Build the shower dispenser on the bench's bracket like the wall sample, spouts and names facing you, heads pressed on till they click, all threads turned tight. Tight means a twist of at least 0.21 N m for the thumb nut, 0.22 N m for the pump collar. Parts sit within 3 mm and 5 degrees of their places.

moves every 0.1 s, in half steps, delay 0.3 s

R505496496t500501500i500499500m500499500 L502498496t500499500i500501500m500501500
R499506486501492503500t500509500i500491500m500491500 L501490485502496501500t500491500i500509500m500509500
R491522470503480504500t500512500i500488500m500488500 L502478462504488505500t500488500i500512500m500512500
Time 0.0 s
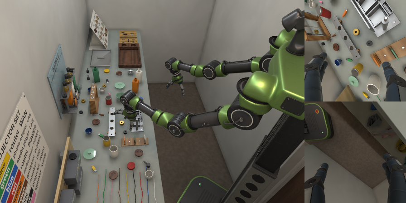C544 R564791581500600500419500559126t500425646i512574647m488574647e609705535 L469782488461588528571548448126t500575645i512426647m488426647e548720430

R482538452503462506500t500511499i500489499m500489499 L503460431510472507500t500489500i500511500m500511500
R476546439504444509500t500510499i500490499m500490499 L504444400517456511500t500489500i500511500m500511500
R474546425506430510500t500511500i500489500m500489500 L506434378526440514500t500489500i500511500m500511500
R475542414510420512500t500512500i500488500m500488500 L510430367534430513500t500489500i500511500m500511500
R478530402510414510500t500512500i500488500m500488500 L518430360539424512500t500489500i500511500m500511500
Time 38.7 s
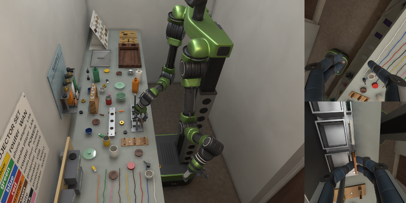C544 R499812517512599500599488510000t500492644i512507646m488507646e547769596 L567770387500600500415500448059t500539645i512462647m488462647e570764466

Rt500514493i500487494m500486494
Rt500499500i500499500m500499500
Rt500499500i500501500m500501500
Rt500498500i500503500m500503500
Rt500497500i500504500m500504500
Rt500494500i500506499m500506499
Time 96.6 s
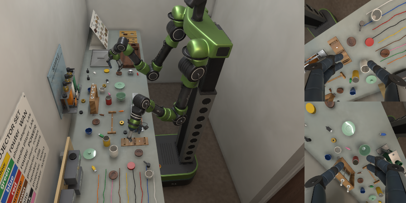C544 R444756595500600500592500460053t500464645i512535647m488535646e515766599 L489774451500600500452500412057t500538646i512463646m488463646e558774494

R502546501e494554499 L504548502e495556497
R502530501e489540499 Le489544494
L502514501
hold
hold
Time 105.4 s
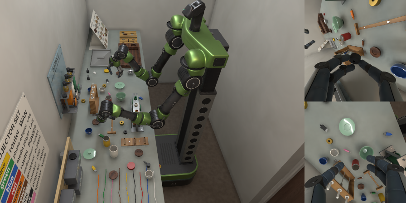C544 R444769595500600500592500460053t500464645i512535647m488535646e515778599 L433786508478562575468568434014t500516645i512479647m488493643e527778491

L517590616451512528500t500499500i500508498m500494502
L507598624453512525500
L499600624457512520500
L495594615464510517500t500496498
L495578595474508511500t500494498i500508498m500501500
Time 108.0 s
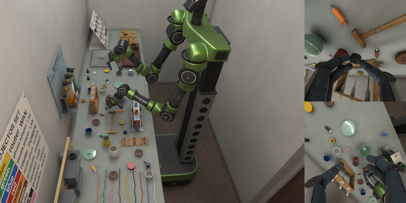C544 R444754595500600500592500460053t500464645i512535647m488535646e514765599 L436802545465583544445520419019t500519646i512480647m488486646e545771505

R503442499e500442500 L503442499e497442501
R503442499e500442500 L503442499e497442501
R503442499e500442500 L503442499e497442501
R503442499e500442500 L503442499e497442501
R503442499e500442500 L503444499e497442501
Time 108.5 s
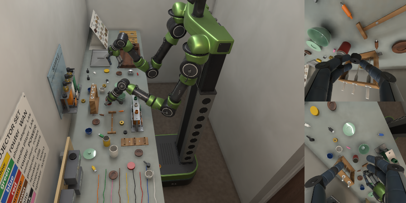C544 R444744595500600500592500460053t500464645i512535647m488535646e514754599 L436791545465583544445520419019t500519646i512481647m488486646e545760505

R503442499e500442500 L502442501e497442501
R503442499e500442500 L502442501e497442501
R503440499e498442499 L502440501e497442501
R502442501e500442500 L503442499e497442501
R502446501e504444502 L503446499e497442501
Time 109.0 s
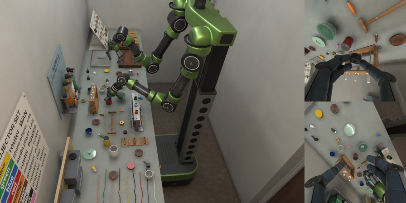C544 R444733595500600500592500460053t500464645i512535647m488535646e514742599 L436780545465583544445520419019t500519646i512481647m488486646e545748505

R502456501e510448503 L503456499e500444500
R503470499e508462502 L503470499e498458499
hold
hold
hold
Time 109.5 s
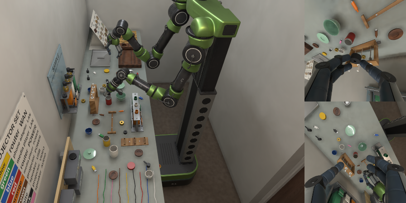C544 R444722595500600500592500460053t500464645i512535647m488535646e515732599 L436770545465583544445520419019t500519646i512481647m488486646e545737505

hold
L525494509500504500500
L552490521499510497500
L591486537500518496500
L621484549500526496500
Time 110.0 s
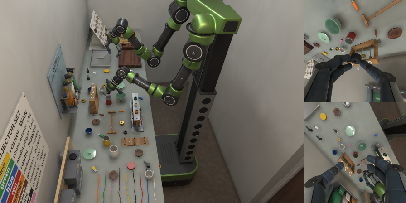C544 R443722595500600500592500460053t500464645i512535647m488535646e515731599 L437769545465583544445520419019t500519646i512481647m488486646e545736505

L644486557503532495500
L655488562504536493500t500495499i500507498
L655498562506540492500t500494498i500508497m500501499
L643510558508540493500i500509497m500502499
L618528547507534495500t500493497
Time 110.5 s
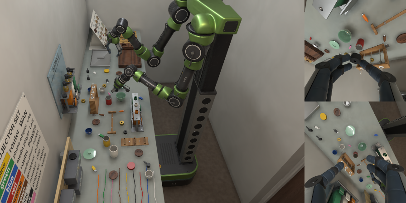C544 R444722595500600500592500460053t500464645i512535647m488535646e515731599 L456767553474584548435521427019t500519646i512481647m488486646e559738500

L586540535506526497500t500492497i500510497m500502499
L553548519504516497500t500491497i500512496m500503499
L528548511t500494498i500510497m500501500
L512536504503504499500t500497499i500508497m500498501
L506524501
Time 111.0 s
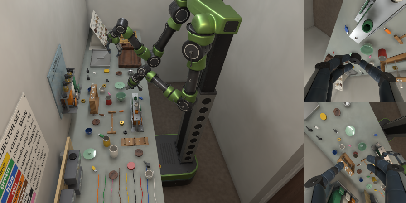C544 R444722595500600500592500460053t500464645i512535647m488535646e515731599 L481771563488582555421526444017t500518645i512480647m488488645e571738493

hold
L503504499t500495499i500508498
Lt500494499m500501500
Lt500494498
hold
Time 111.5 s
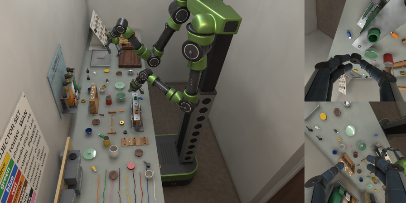C544 R443722595500600500592500460053t500464645i512535647m488535646e515731599 L483777564490582557420527447018t500519645i512481646m488487645e572738492

Lt500495498m500499500
Lt500496499
hold
hold
hold
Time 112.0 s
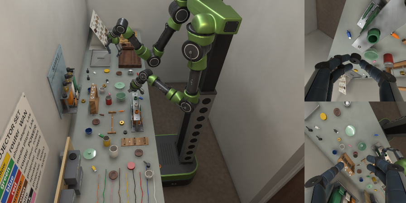C544 R444722595500600500592500460053t500464645i512535647m488535646e515731599 L483777564490582557420528447018t500518645i512480647m488487645e572738492

L502500501
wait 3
L504510500500500504500
L507522499501500507500
L509534500500500509500
L507536499
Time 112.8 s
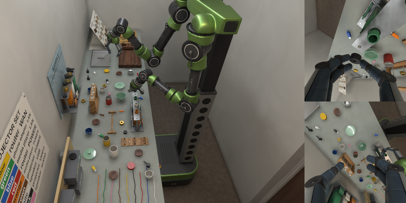C544 R443722595500600500592500460053t500464645i512535647m488535646e515731599 L483778564490582557420527447018t500519646i512480647m488486645e572738492

L507536499
L503530499
L503522499
hold
hold
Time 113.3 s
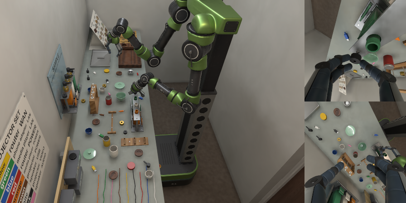C544 R444722595500600500592500460053t500464645i512535647m488535646e515731599 L484784564487581557419524447018t500519646i512480647m488486645e574738490

hold
Lt500497499i500506498
Lt500499500i500502500
Lt500501500i500499500m500499500
Lt500502500i500498500m500497500
Lt500504500i500497500m500496500
Lt500505500i500496500m500495500
Lt500507500i500495500m500491501
Lt500505500i500497499m500492501
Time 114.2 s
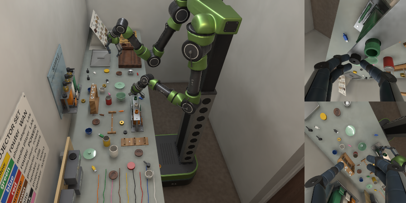C544 R444722595500600500592500460053t500464645i512535647m488535646e515731599 L483786564487581557419524447023t500521646i512478647m488484645e574738490

Lm500494501
hold
R504500502
R512512516500504500500 Lm500499500
R522528535500508500500 L502494501
R536550560500518500500 L502476501497498496500
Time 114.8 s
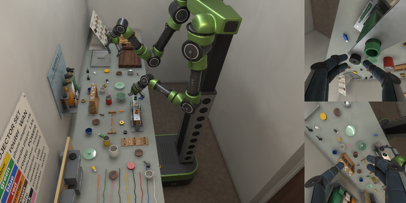C544 R444722595500600500592500460053t500464645i512535647m488535646e515731599 L483786564487581557419524447036t500527646i512474646m488475646e574738490

R549566583499526502500 L504458502490492493500
R558580599499532502500 L503452504475480482500
R565588607502536501500 L502458505460468472500m500499500
R567594613502538501500 L502474508448456466500
R567594613502538501500 L502488508441450462500
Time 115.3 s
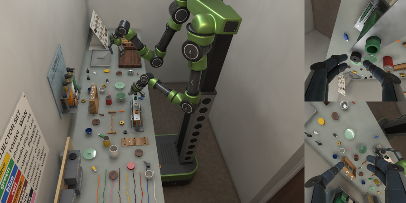C544 R449730604500600500587500451053t500464645i512535647m488535646e527735604 L483782564488583554421525444036t500527646i512474646m488474646e572738491

R564592609500534500500 L504506509439448465500
R561584598500530500500 L504520509443450472500
R551568579502524501500 L504536505456462481500
R538548556502516501500 L504542502473476488500
R523528533 L504534497485488494500
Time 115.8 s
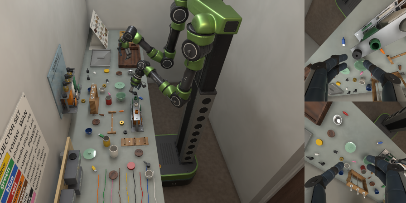C544 R461748626500600499573500432053t500464645i512535647m488535646e548739607 L484780564496598520446515417037t500527646i512474646m488474646e553737509

R515514515 L502522496
hold
hold
hold
hold
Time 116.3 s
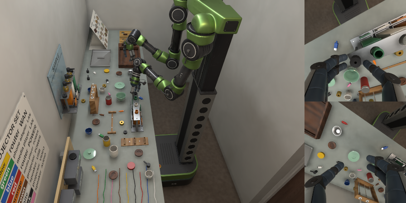C544 R467756636499600499567500425053t500464645i512535647m488535646e555739606 L484786565501600504459504409037t500527646i512474646m488473646e548736515

hold
hold
R502496496 L504498497
L505500496
hold
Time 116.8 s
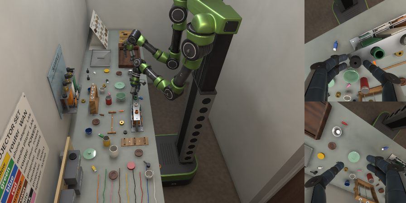C544 R467756636499600500567500425053t500464645i512535647m488535646e555739606 L484786565501600503459504409037t500527646i512474646m488473646e548736515

R502498496
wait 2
L501498498t500494500i500508500m500508500
L501498498500508500500i500510500m500511500
L501498498501548498500t500494500i500505500m500505500
L503500499501592498500t500494500i500505500m500505500
L503500499500628500500t500494498i500504499m500504499
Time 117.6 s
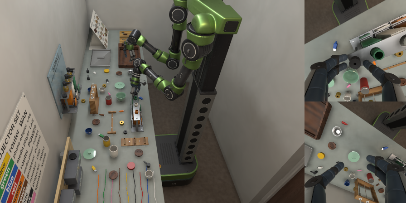C544 R467756636499600500567500425053t500464645i512535647m488535646e555739606 L484787564501600503459504409031t500525646i512477646m488477647e549736515

L503498499500646500500t500484493i500511496m500512496
L503498499501652503500t500476488i500517493m500518493
L503498499501654503500t500478490i500514494m500515494
L503496499503654504500t500480491i500513495
L504496500503648504500t500485494i500510497m500511496
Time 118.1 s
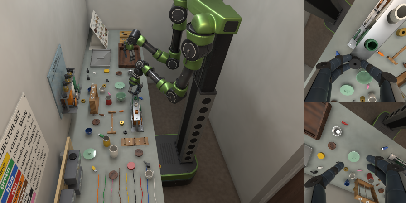C544 R467756636499600500567500425053t500464645i512535647m488535646e555739606 L484787564506600501411506455019t500519645i512484646m488484646e556738507

L503496499503608504500t500495498i500503499m500504499
L503496499503554504500t500501500i500499500m500499500
L501496498502480501500t500501500i500498500m500498500
L501496498502418501500t500502500i500497500m500496500
L501498498500376500500t500502500i500496500m500496500
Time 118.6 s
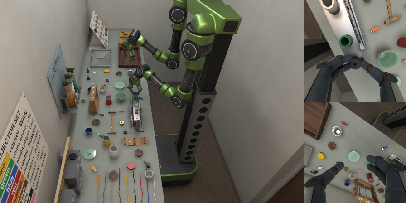C544 R467756636499600500567500425053t500464645i512535647m488535646e555739606 L484787564504600497411505545019t500520645i512484646m488484646e561739500

L501498498501356503500
L499498497501348503500t500501499
L498496499498346504500
L501496498498344504500t500499500i500498500m500498500
L501496498497352501500t500498501i500503501m500504500
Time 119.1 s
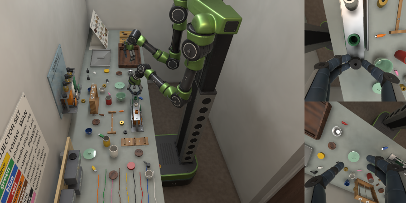C544 R467756636499600500567500425053t500464645i512535647m488535646e555739606 L484787564505600501403506476028t500524645i512479646m488479646e557738505

L501498498497392501500
L501498498497446501500t500497500
L503498499498520499500t500496500i500503500m500503500
L503498499498582499500t500496500i500501500m500499500
L503500499500624500500t500500501i500502499m500501500
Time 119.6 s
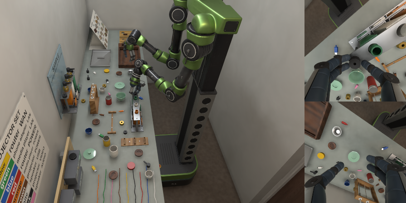C544 R467756636499600500567500425053t500464645i512535647m488535646e555739606 L484787564502600504452505412024t500522645i512481647m488482646e549736514

L503500499500644500500t500491497i500509497m500507498
L503500499500652500500t500482492i500515494m500515495
L503500499501654503500t500478489i500517493m500516493
L503498499501654503500t500480491i500514495m500514495
L503498499503646504500t500485494i500511496m500511496
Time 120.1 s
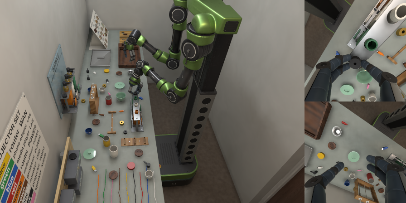C544 R467756636499600500567500425053t500464645i512535647m488535646e555739606 L484787564505600502411505455020t500520645i512484646m488484646e556738507

L503496499503606504500t500495499i500503499m500504499
L503496499503554504500t500501500i500499500m500499500
L501496498502480501500t500502500i500497500m500498500
L501498498502420501500t500503500i500497500m500496500
L501498498502376501500t500503500i500496500m500496500
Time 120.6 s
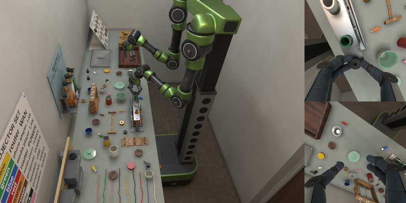C544 R467756636499600500567500425053t500464645i512535647m488535646e555739606 L484787564504600497412505546020t500521645i512484646m488484646e561739500

L500498500501356503500
L498498499499348502500
L498496499498346504500t500499500i500497500m500497500
L501498498498344504500t500499500i500497500
L501498498496352503500t500497500i500503500m500504500
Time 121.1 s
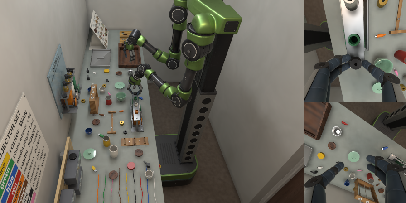C544 R467756636499600500567500425053t500464645i512535647m488535646e555739606 L484787564506600501401506486029t500525645i512480646m488480646e557738505

L502498496497392501500t500496500m500504500
L501498498498446499500t500496500m500504500
L503498499498520499500t500496500i500504500m500503500
L503498499500582500500t500496500i500499500
L503498499500624500500t500489496i500508497m500508497
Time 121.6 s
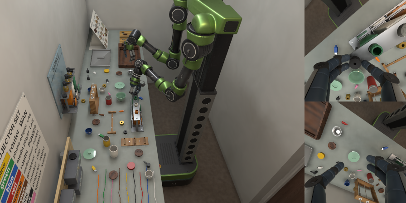C544 R467756636499600500567500425053t500464645i512535647m488535646e555739606 L484787564502600504454504411023t500521645i512481646m488481646e549736514

L504500497500644500500t500479490i500516494m500515494
L503500499500652500500t500474487i500520492m500519492
L504498500499654502500
L505498498501656503500m500519492
L505498498503648504500t500481492i500514495m500514495
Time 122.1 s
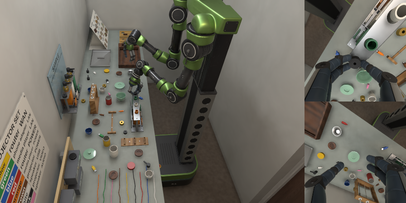C544 R467756636499600500567500425053t500464645i512535647m488535646e555739606 L484787564506600501407506465018t500519644i512484645m488484646e556738507

L504496497503608504500t500493498i500505499m500504499
L502496496503554504500t500501500i500499500m500499500
L502496496501480503500t500502500i500498500m500497500
L500498496502418501500t500502500i500497500m500496500
L501498498500376500500i500497500
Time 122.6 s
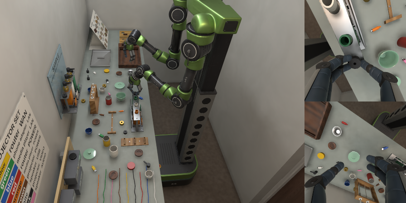C544 R467756636499600500567500425053t500464645i512535647m488535646e555739606 L484787565504600497411505544019t500520645i512483646m488484646e561739500

L501498498502356501500
L498498499499348502500t500500499
L498498499498346504500
L501496498498346504500
L501496498498354504500t500498501i500503501m500503501
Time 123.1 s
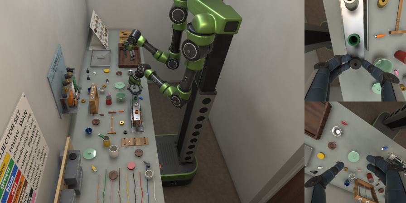C544 R467756636499600500567500425053t500464645i512535647m488535646e555739606 L484787564506600501403506476026t500523645i512480646m488480646e557738505

L501496498496392503500m500504501
L503498499497446501500t500498501i500504500
L503500499498520499500t500496501i500503500m500501500
L503500499501582498500t500498500i500501500m500502499
L503500499501624498500t500490496i500508497m500510496
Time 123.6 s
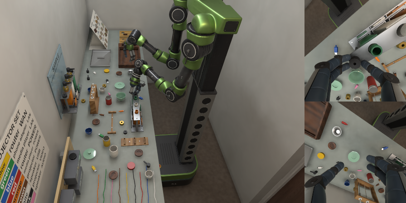C544 R467756636499600500567500425053t500464645i512535647m488535646e555739606 L484787564501600504452504412023t500522645i512482647m488481647e549736514

L503500499500644500500t500482492i500515494m500516494
L503498499499652502500t500480491i500516494m500516494
L503498499501654503500
L503498499501654503500t500482492i500513495
L503498499503648504500m500514495
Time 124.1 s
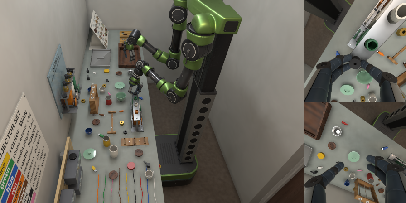C544 R467756636499600500567500425053t500464645i512535647m488535646e555739606 L484787564505600502411506455018t500520645i512485646m488485646e556738507

L501496498503608504500m500513495
L501496498503564504500
hold
Lt500481492i500514495m500515495
Lt500482493i500512495m500513495
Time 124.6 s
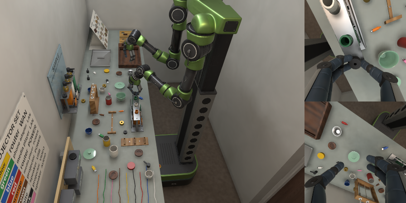C544 R467756636499600500567500425053t500464645i512535647m488535646e555739606 L484787564504600497412505547018t500520644i512485646m488485646e561739500

Lt500484494i500511496m500512496
Lt500490497i500507498m500508498
L503496499502498501500t500497499i500502499m500503499
L501498498502490501500t500501500i500499500m500499500
L501498498500452500500t500502500i500498500m500498500
L501498498500410500500t500503500i500497500m500497500
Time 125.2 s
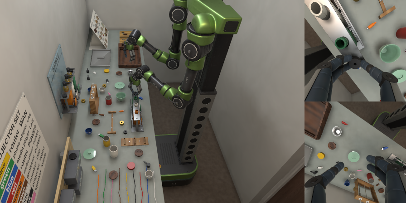C544 R467756636499600500567500425053t500464645i512535647m488535646e555739606 L484787564504600497414505551019t500520645i512484646m488484647e561739500

L502498496500374500500t500503500i500497500m500497500
L501498498499356502500
L501498498499348502500i500496500m500497500
L500498500498344504500t500499500i500496500m500496500
L501498498498344504500t500500501
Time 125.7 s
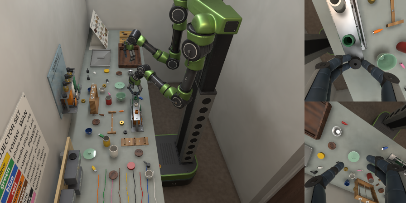C544 R467756636499600500567500425053t500464645i512535647m488535646e555739606 L484787564506600499400506507027t500524645i512481646m488480647e559738503

L501496498496352503500t500497501i500505500m500506500
L501496498497392501500t500496500i500505500m500506499
L501498498497446501500t500495500i500505500m500506500
L503500499498520499500t500497499m500503499
L503500499500582500500t500488496i500509497m500510497
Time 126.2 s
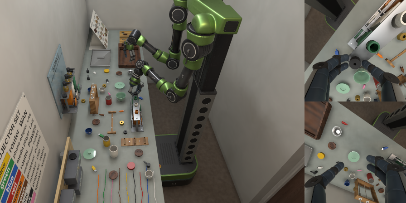C544 R467756636499600500567500425053t500464645i512535647m488535646e555739606 L484787564502600504443505418026t500523646i512479647m488480647e550736513

L503500499501624498500t500479491i500516494m500516494
L504500497500644500500t500478489i500516493m500516493
L504498497500652500500t500479491i500515494m500515494
L505498498499656502500t500480492
L505498498501656503500
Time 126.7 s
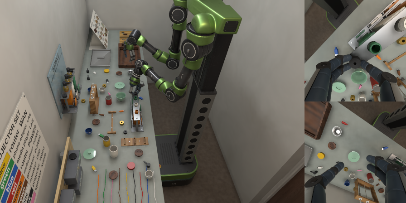C544 R467756636499600500567500425053t500464645i512535647m488535646e555739606 L484787565505600503416505446018t500519645i512484646m488485646e554737509

L504498497503648504500t500485494i500511496m500511496
L502498496503608504500t500494498i500504499m500504499
L502498496503554504500t500501500i500499500m500499500
L502496496501480503500t500501500i500498500m500498500
L500498496502420501500t500502500i500497500m500496500
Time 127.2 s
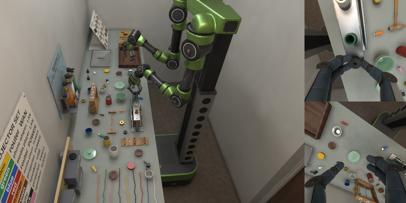C544 R467756636499600500567500425053t500464645i512535647m488535646e555739606 L484787565505600497406506534018t500519645i512484646m488485646e561739501

L499498497500378500500t500502500i500496500m500496500
L499498497501356503500t500502499
L500498500499348502500
L500496500498344504500t500499500i500498500m500497500
L501496498498344504500t500500501i500498500m500497500
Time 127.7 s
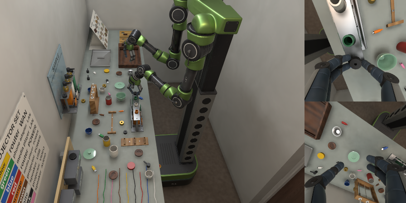C544 R467756636499600500567500425053t500464645i512535647m488535646e555739606 L484787564506600500400506497027t500524645i512480646m488480646e559738503

L501496498498352504500t500499501i500503500m500504500
L501498498497392501500t500497500m500504500
L503498499497446501500t500496500i500504500m500504500
L503500499498520499500t500496500i500504500m500503500
L503500499498582499500t500496500
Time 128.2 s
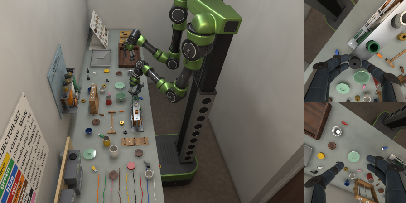C544 R467756636499600500567500425053t500464645i512535647m488535646e555739606 L484787564502600504443505418027t500523645i512479646m488480646e550736513

L503500499501624498500t500495498i500503499m500504499
L504500497500644500500t500483493i500512496m500512496
L503500499500652500500t500474487i500519492m500519492
L503498499501656503500t500476489i500517493m500517493
L505498498501656503500m500517493
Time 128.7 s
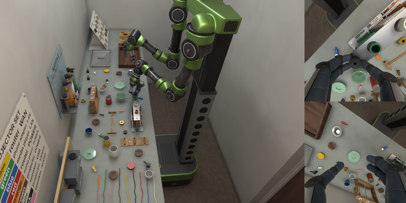C544 R467756636499600500567500425053t500464645i512535647m488535646e555739606 L484787564505600502416505446019t500520645i512483646m488484646e554737509

L505498498503648504500t500483493i500512495m500513495
L503496499503608504500t500494498i500504499m500504499
L501496498503554504500t500501500i500499500m500499500
L501496498501480503500t500502500i500498500m500498500
L502498496502418501500t500502500i500497500m500497500
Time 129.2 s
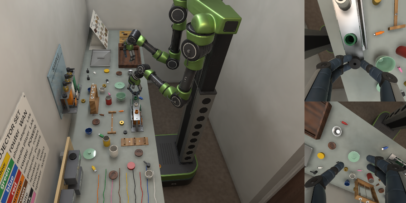C544 R467756636499600500567500425053t500464645i512535647m488535646e555739606 L484787565505600497406506534018t500519644i512484646m488485646e561739501

L501498498502376501500t500502500i500497500m500497500
L499498497502356501500i500497500m500497500
L499498497499348502500
L498496499498346504500
L501498498498344504500i500498500m500497500
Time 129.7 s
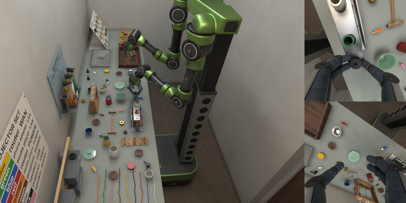C544 R467756636499600500567500425053t500464645i512535647m488535646e555739606 L484787564506600499400506506026t500524645i512480646m488481646e559738503

L503498499496352503500t500497501i500503501m500503501
L501498498497392501500
L503498499497446501500t500496500i500504500m500505500
L503498499498520499500t500499500i500501500m500502500
L503498499500582500500t500491496i500507497m500508497
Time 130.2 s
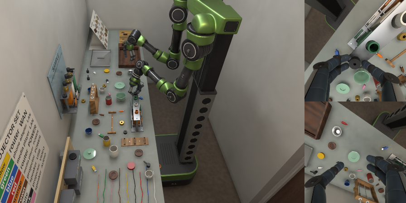C544 R467756636499600500567500425053t500464645i512535647m488535646e555739606 L484787564502600504443505418026t500522645i512480647m488480647e550736513

L503498499501624498500t500482493i500514495m500514495
L503500499500644500500t500478490i500517493m500516493
L503498499500652500500i500516494
L503498499501656503500m500515494
L503498499501656503500
